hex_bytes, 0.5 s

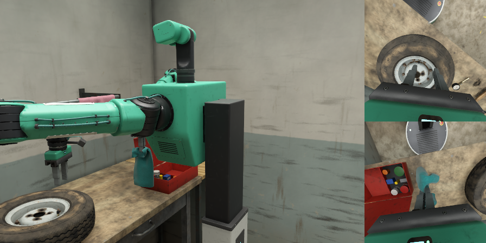R -210 386 1397, -1 100 0, -53 -1 -85, 3. L -472 401 1039, 0 100 1, -12 1 -99, 44. Base. Camera 656, 0 17 98, 100 2 0

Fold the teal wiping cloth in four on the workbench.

7E747F6A7800800800F908008008008008008009A8800800800
